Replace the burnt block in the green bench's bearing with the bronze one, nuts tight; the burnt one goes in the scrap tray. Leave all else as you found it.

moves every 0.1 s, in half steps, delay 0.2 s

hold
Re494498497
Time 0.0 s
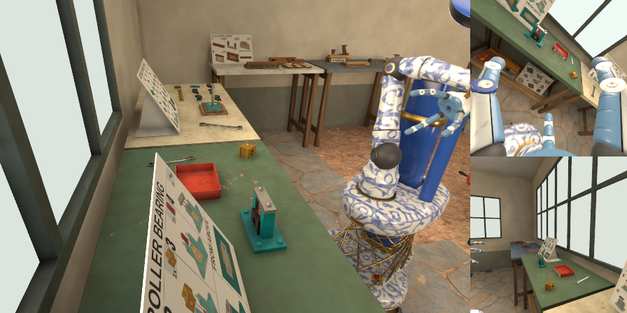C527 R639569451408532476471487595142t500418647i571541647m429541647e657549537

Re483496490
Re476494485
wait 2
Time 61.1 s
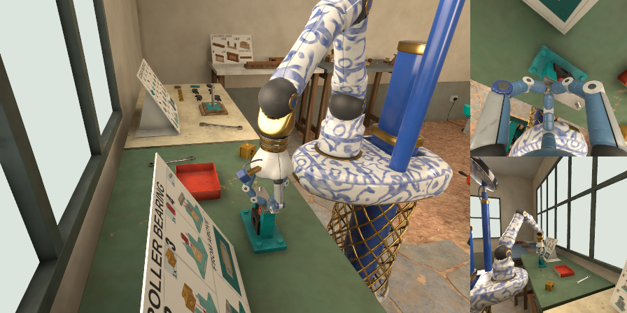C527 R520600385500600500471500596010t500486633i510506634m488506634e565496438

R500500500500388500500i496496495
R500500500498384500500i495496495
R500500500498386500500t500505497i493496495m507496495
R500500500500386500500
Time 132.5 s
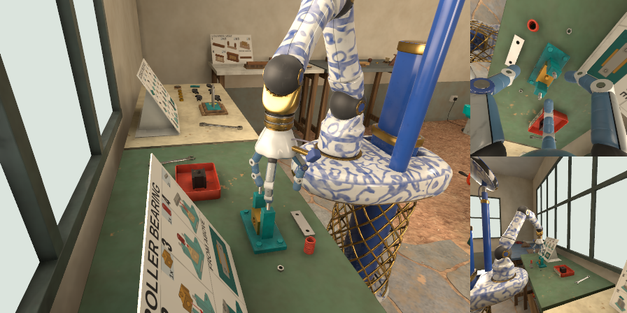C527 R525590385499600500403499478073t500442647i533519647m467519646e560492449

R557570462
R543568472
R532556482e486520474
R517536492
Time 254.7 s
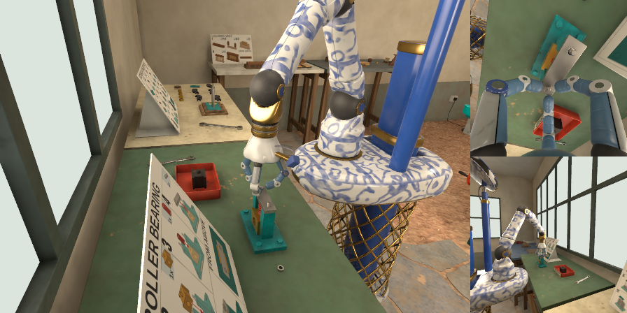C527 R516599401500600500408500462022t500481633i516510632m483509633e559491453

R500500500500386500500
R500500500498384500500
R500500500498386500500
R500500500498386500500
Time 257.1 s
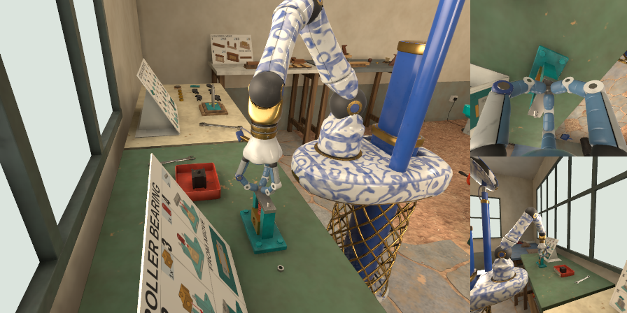C527 R516600401500600500600500496011t500486633i511506633m488507633e545496464

R500500500500616500500i494497495m508494494
R500498500500616500500t500505497
R500498500502616498500i494497496
R500500500502614498500
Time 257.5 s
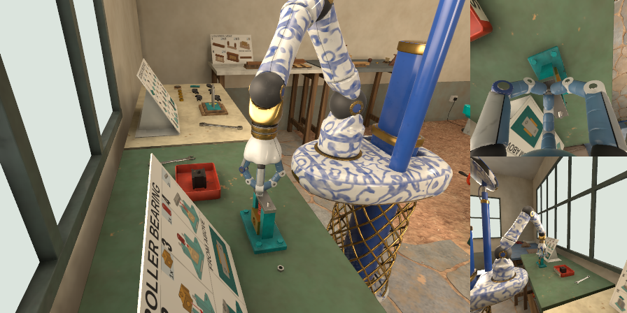C527 R516600401500600500562500422008t500488632i511506632m489506633e551494460

R500500500502616500500
R500498500502616500500
R500498500502616500500
R500500502500616500500
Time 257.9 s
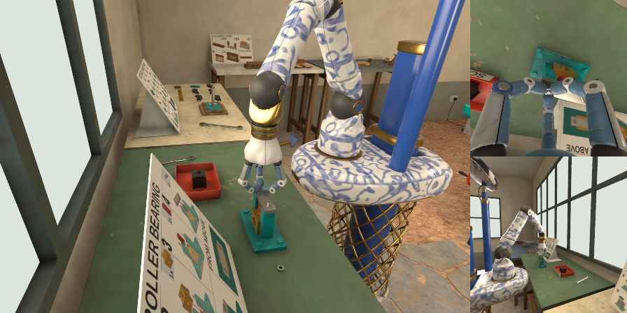C527 R516600401500600500480500402008t500488632i510506632m489506632e555492456

R500500502500616500500
R500498502502614500500
R500498500502614500500
R500498500500616500500
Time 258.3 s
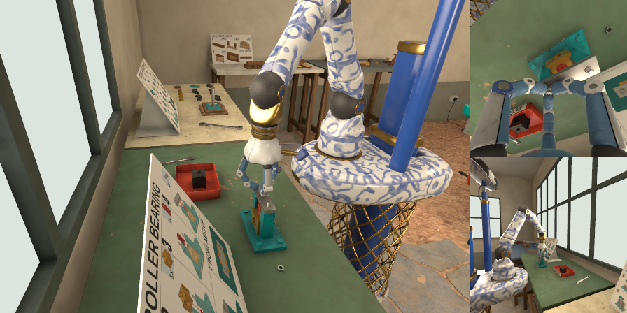C527 R516600401500600500412500452008t500488632i511506632m489506632e559492452

R500498500500616500500
R500500502500614500500
R500500502500616500500
R500498500500616500500
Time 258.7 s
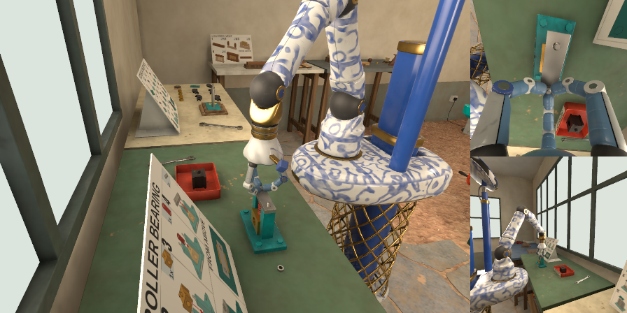C527 R516600401500600500407500536008t500488632i511506632m489506632e562491449

R500498500502608500500
R502498500500568500500
R500500500500524500500
Rt500504498i495497497m506497496
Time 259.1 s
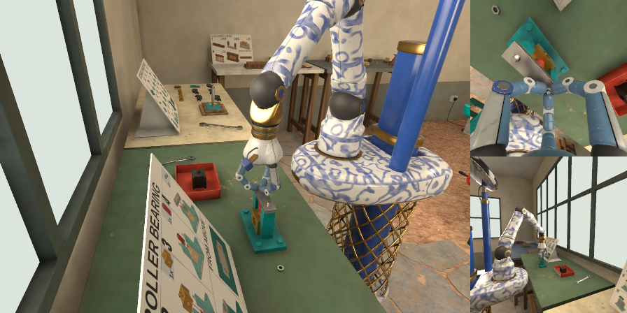C527 R517600401500600500455500590008t500488632i511506632m489506632e565491447

Rt500503498i496498497m505498497
Rt500502499i497498498m504498498
R500498500t500501499i499499499m501499499
Rt500499500i501500500m499500500
Rt500499500i501501500
Rt500498500i502501500m499501500
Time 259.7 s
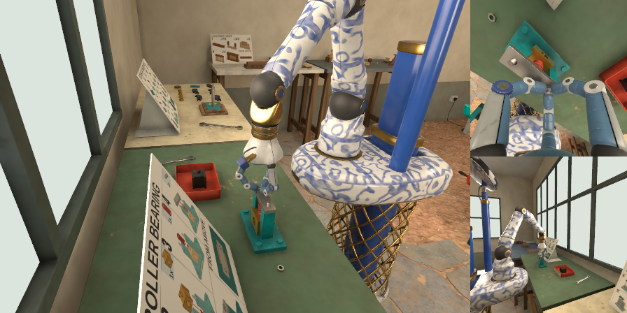C527 R516600401500600500455500589012t500486633i512507632m488507633e565491447

Rt500498499m498501499
Rt500495500i505503500m495503499
Rt500494500i505503500m494503499
hold
Rm498501500
hold
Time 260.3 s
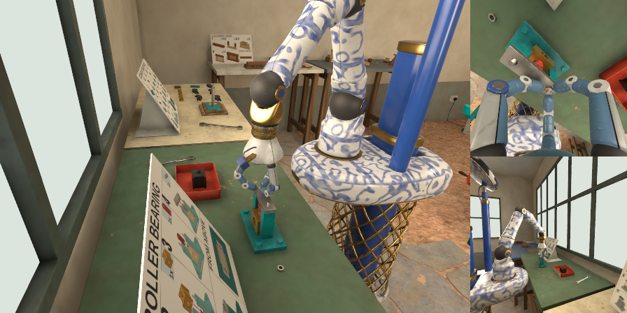C527 R516600401500600500455500589022t500480632i517509632m483509632e565491447

hold
R500498500
R500492500
R502484500500498500500
R501476496500492500500
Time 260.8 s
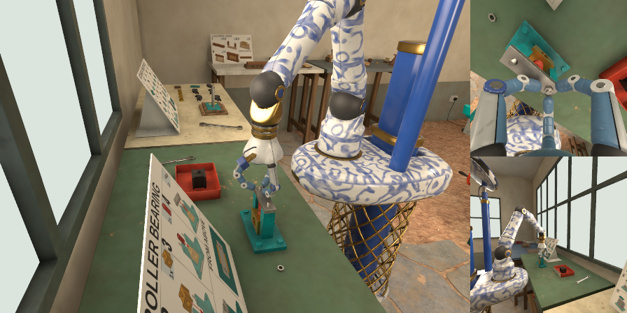C527 R516599401500600500455500589025t500479632i518510632m482510632e565491447

R504472487500482500500
R506472473500464500500
R510476458500444500500
R513488446500424500500
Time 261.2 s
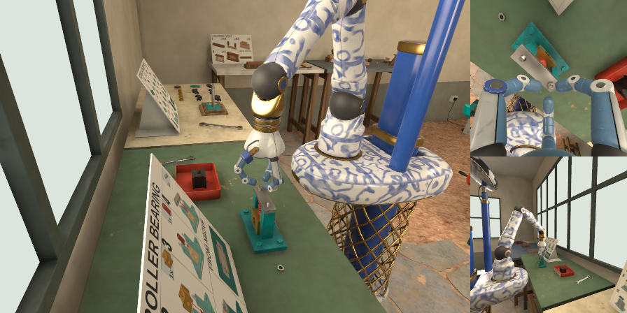C527 R517593398500600500442500582025t500479632i518510632m482510632e566490448

R515498435500412500500
R515504433500408498500
R515510433498404498500e468524474
R516520437498404500500e466526474
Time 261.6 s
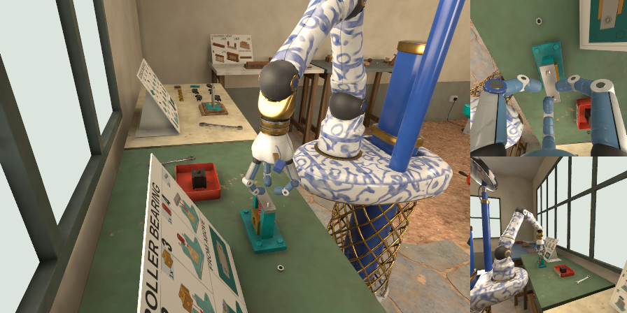C527 R520592385500600501405500532025t500479632i518510632m482510632e563494443

R514530442498406500500
R514538444498406500500
R515542445496406501500
R512544452496418501500
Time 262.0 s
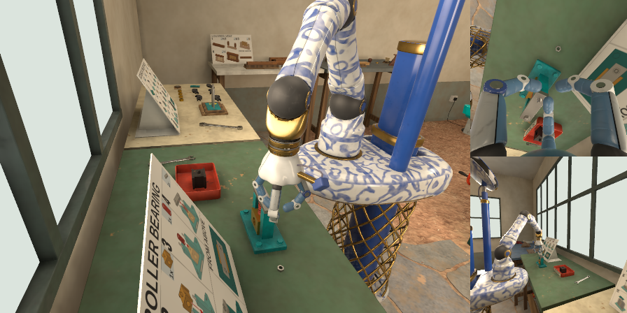C527 R523598371500600501408501461025t500479632i518510632m482510632e556501436

R511548460498432500500
R508554473498454500500
R504558485498472500500
R501554494
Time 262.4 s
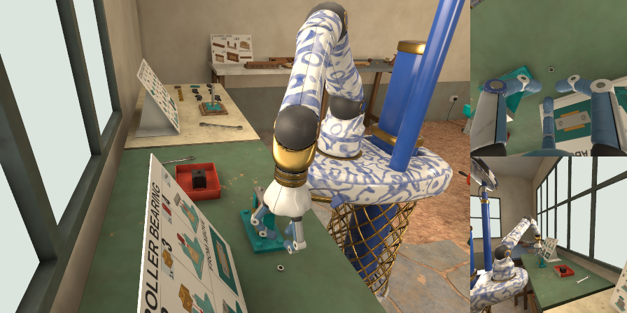C527 R525609362500600501439501421025t500479632i518510632m482510632e550509429

R500544500
R500530502500500500500
R500518500
R500510500
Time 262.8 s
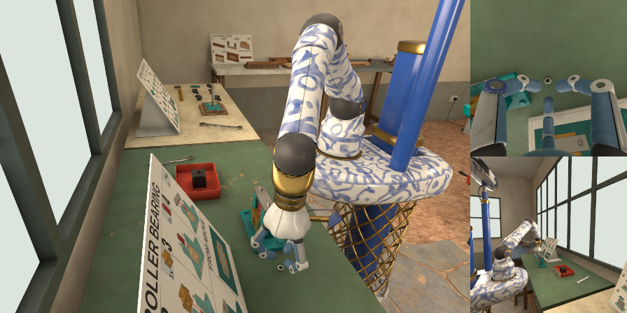C527 R525619362500600500443500418025t500479632i518510632m482510632e548513426

hold
hold
R500504502
R500508502
R501514504500498500500
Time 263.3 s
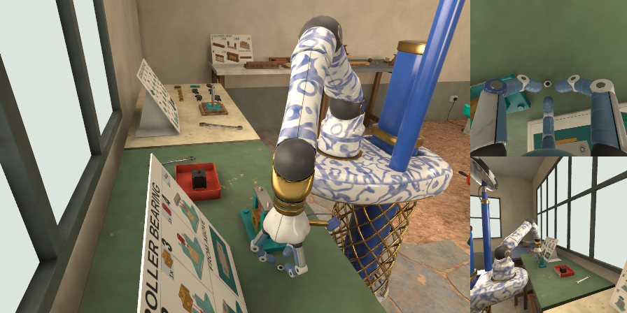C527 R525620362500600500443500418025t500479632i518510632m482510632e548514426

R501518504
R500518502
R500516500
R500512500
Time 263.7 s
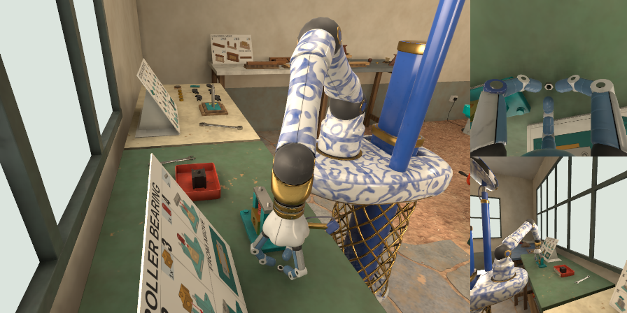C527 R526624362500600500444500417025t500479632i518510632m482510632e547515425

R500508500
hold
hold
Rt500503501i498499501m502499501
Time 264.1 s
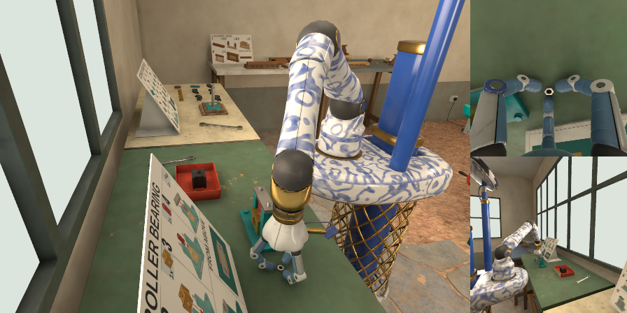C527 R526626362500600500444500417025t500479632i518510632m482510632e547516424

Rt500505501i496498501m504498501
Rt500505500i496498500
R500502502500498500500t500505500i495497500m505498500
Rt500504500i495497500m505498500
Rt500504500i496497500m504498500
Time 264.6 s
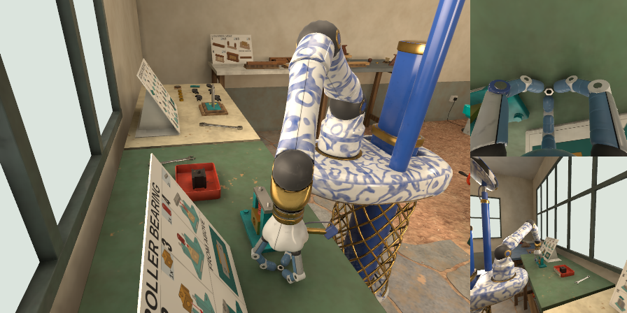C527 R526626362500600500445500417015t500485633i513508633m486508632e547516424

Rt500504500i495497500m504497500
R500502500500498500500t500501499i498499499m502499499
R500502500t500502497i495498496m504497496
R500500500t500504496i493496494m507496494
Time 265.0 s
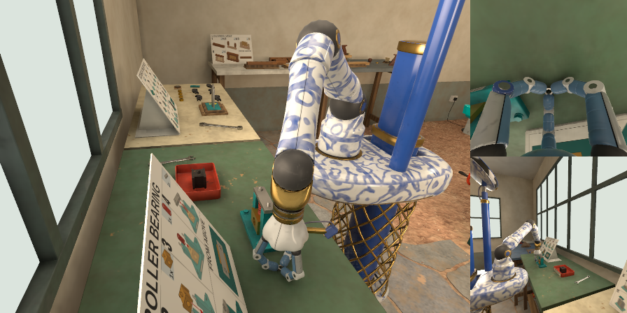C527 R526626362500600500445500417009t500488633i511506634m488507633e547516424

R500494500
R500486500
R500474500i494497496
R500464500
